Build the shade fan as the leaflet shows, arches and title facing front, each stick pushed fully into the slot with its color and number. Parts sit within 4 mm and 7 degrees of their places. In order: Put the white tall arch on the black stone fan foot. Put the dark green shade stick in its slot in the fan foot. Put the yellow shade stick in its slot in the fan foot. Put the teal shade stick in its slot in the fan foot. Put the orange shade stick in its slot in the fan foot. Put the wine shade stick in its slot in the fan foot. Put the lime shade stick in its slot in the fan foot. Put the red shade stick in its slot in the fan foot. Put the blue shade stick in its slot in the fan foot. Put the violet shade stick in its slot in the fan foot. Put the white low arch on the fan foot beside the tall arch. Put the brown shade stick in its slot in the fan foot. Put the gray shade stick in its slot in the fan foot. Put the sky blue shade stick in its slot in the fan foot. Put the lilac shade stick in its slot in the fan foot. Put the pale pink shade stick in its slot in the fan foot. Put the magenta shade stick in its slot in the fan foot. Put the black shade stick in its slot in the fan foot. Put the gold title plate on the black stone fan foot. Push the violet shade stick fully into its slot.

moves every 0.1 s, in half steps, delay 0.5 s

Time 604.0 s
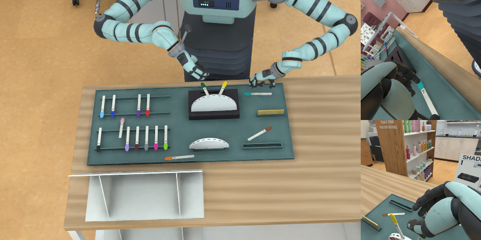C555 R506839535569572510512502401015t513525604i520553605m505553605e414832592 L564894558498600499600502494042t512498599i513424600m505463562e646850597

R449504508525526479500 L494496499500546498500t501490498i501510499
R445506510527530477500 L494496497500548500500t501489499i500505500
R444506512527530475500 L496496498498550500500i500505500
R446506512527528475500 L496496498498550498500t500499500i500501500
R450506510525526479500 L496496498500548498500t500504500i501504499m500500498
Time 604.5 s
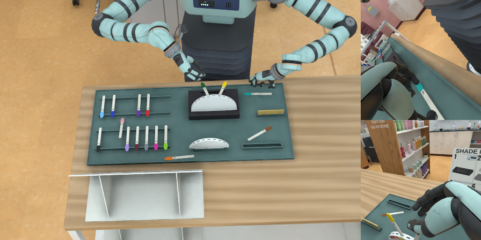C555 R500840536578563508500513401015t513525604i520553605m505553605e408833597 L563894558498600500596501472026t513488591i513435592m505463562e643851592

R457504507522524482500 L496496498500550498500t500503500i500503500m500501500
R469502506518518486500 L496496500500550498500t500498500m500500501
R479500506511512491500 L496496498498550498500
R489498505504506496500 L496498498498550498500t500499499i500502499
L496498498500548498500t500498499i500504499m500500498
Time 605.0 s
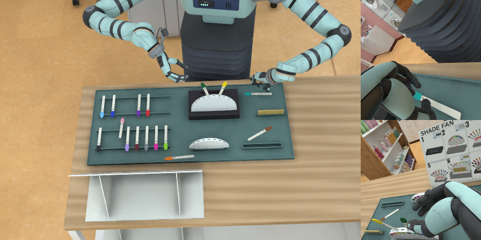C555 R487841537590544499481538410015t513525604i520553605m505553605e399832610 L562894557499600500575501434014t514479591i514441592m505463562e635852582

L496498500500548498500t501500500i500501500m500500499
L498498500498548500500t500498500i500502500
L500500500498540500500i500498500m500500501
L500502502500532498500t500499500i500498500e476502485
L500508504500520498500
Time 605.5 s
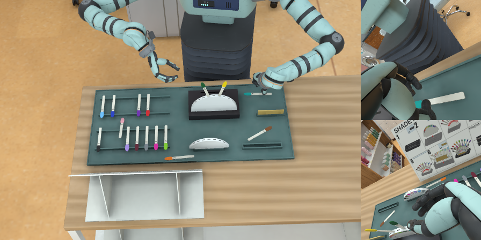C555 R480842538593536492474550418015t513525604i520553605m505553605e396831615 L561894556500600500536500407012t514479590i514445591m505463563e626850572

L500514502500510500500
L502510502
L502502502
hold
hold
